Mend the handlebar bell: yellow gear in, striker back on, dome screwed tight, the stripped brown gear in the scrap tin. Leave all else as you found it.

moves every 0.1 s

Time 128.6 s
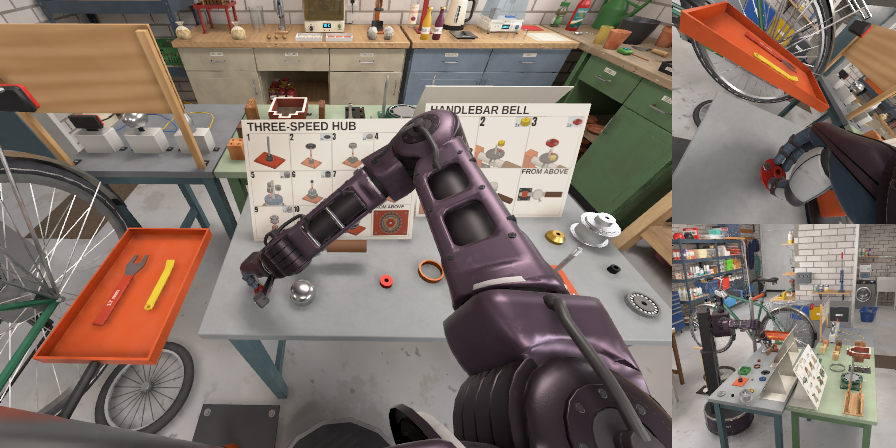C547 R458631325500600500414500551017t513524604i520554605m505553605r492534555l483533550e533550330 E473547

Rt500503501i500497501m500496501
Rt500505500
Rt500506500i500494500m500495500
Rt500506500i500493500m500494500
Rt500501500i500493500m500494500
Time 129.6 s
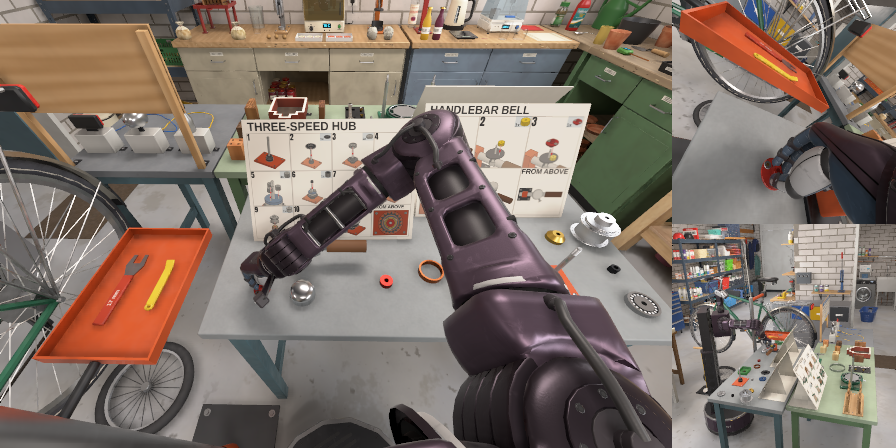C547 R458631325500600500414500551006t513530604i520550606m506548605r492534553l482533548e533550330 E473547

Rr500500498l501500498
Rr500500498
hold
R500498499500499500500r500500498l500500498
R500490499
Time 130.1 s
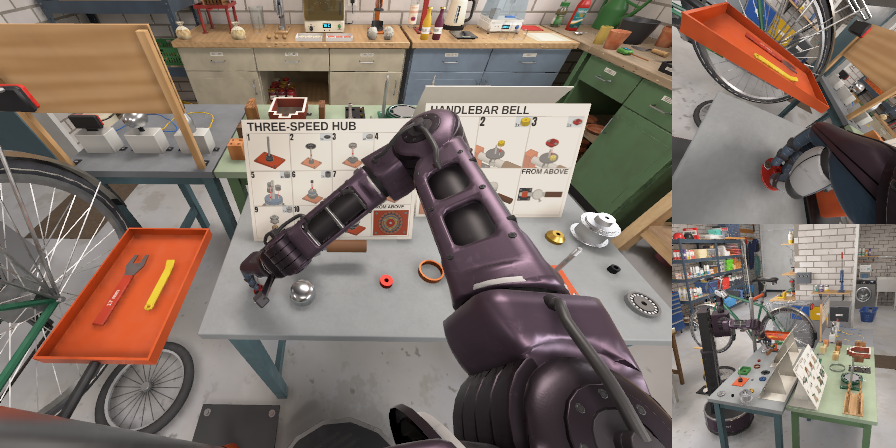C547 R458631325500600500414500551005t513530604i520549606m504547605r492533550l483533546e533550330 E473547

R501479501500498500500
R506468505500497500500t501514495i498490496r500501498l500501498e518481498
R513460511500494500500e529475496
R519455515500493500500e536472493
R521453518500492500500e538473490
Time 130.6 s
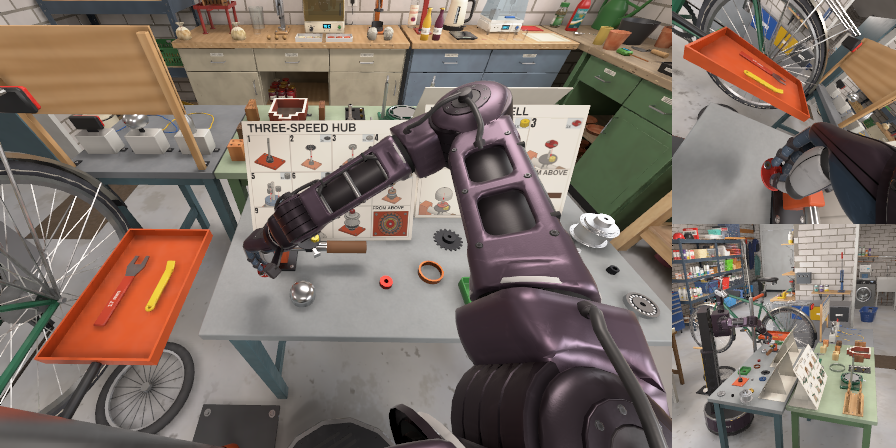C547 R464615330500600500410500544005t512530604i521548606m504547605r492534548l482534543e542540328 E473547

R524455521500492500500r499501499l500501499e542481488
R527459523500492500500e542488487
R532469527500492500500e539494487
R534480529500492499500
R531492527500493499500
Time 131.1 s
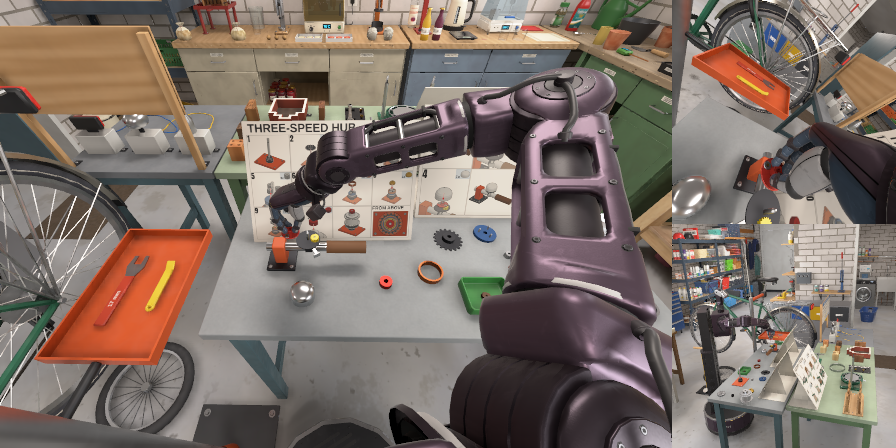C547 R478600342500600500405500532005t512530604i521548606m504547605r491535547l482535543e561535322 E473547

R525500521500494500500
R515507513501496500500
R508510506501497499500
R502508501
hold
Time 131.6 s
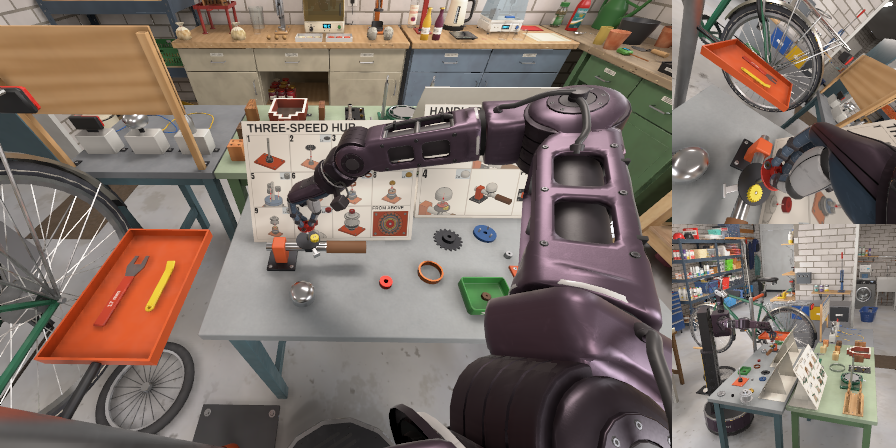C547 R484603347500600500404500527005t512530604i521548606m504547605r491535547l482535543e566539320 E473547

hold
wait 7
R499500500
R499502500
R499504499
R500505499t503514495i497490496r500501499
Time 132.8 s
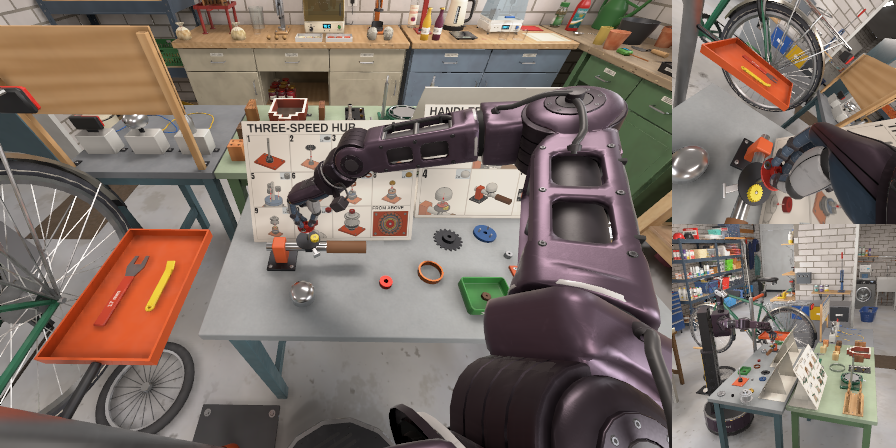C547 R484603347500600500404500527005t512530604i521548606m504547605r491535547l482535543e566539321 E473547

R500505498
R500505499
R499505499e503507500
R499506499e501509501
R499506499t501514495m501496498
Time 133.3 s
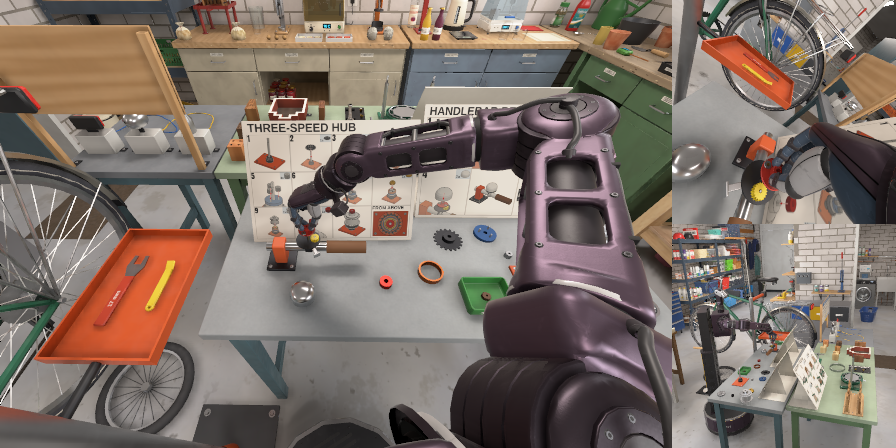C547 R484606347500600500404500527005t514530605i520549606m504546605r492536547l482535542e566542321 E473547

R500505499
R500505499
R500505499
R499506499
R499506498
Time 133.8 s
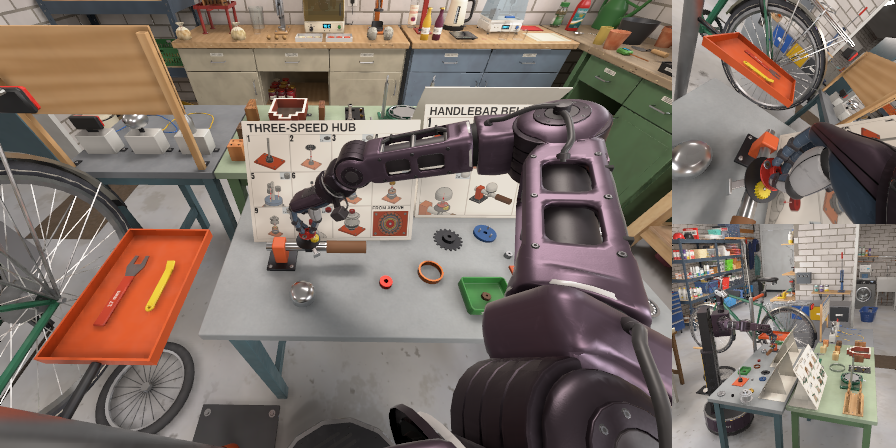C547 R484609348500600500404500527006t513530605i520549606m506547605r492536547l482535542e565543321 E473547

R499506498
R499505498
R499505499
R499504499
hold
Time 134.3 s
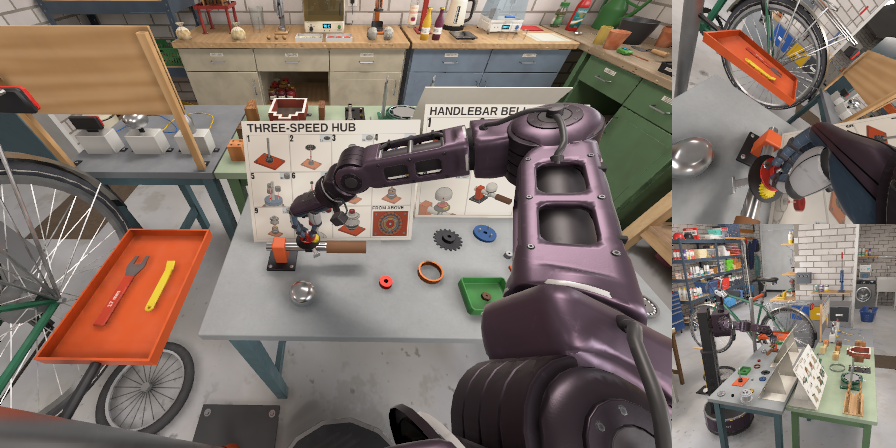C547 R484611348500600500404500527006t513529605i520549606m506547605r492536547l482535542e565544322 E473547

hold
R500501499t501511496i499492497m500497498
Rt500504499i500497499m500499499
R500500499t500499500i500501500m500501500
R499497498t500497500i500504500m500503500
